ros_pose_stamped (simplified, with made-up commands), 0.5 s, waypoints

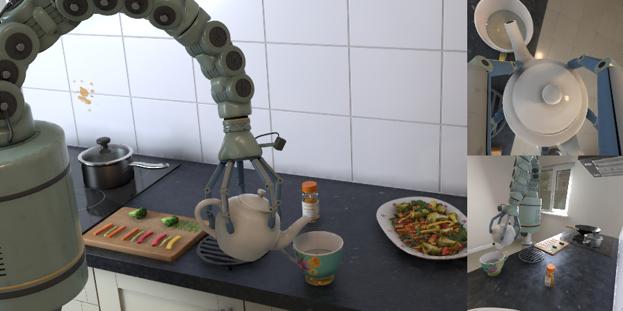R 110 -495 167, -31 -10 -94, -54 84 9, 132, tips 0 -69 192, 67 -22 192, 42 58 192, -45 61 192, -69 -22 192. Camera -1374 -779 918, 91 19 -37, 17 -98 -8
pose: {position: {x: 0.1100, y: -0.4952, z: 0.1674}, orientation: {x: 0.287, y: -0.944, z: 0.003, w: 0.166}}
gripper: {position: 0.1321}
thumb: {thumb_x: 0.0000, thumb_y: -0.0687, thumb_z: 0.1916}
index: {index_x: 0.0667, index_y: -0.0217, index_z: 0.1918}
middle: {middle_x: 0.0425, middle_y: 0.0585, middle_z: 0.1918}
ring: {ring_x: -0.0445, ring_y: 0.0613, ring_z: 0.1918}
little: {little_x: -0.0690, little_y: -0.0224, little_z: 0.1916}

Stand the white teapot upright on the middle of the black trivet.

pose: {position: {x: 0.1106, y: -0.4928, z: 0.1667}, orientation: {x: 0.278, y: -0.946, z: 0.038, w: 0.162}}
gripper: {position: 0.1174}
thumb: {thumb_x: 0.0000, thumb_y: -0.0238, thumb_z: 0.1848}
index: {index_x: 0.0038, index_y: -0.0017, index_z: 0.1788}
middle: {middle_x: 0.0035, middle_y: 0.0045, middle_z: 0.1789}
ring: {ring_x: -0.0046, ring_y: 0.0063, ring_z: 0.1808}
little: {little_x: -0.0051, little_y: -0.0015, little_z: 0.1787}
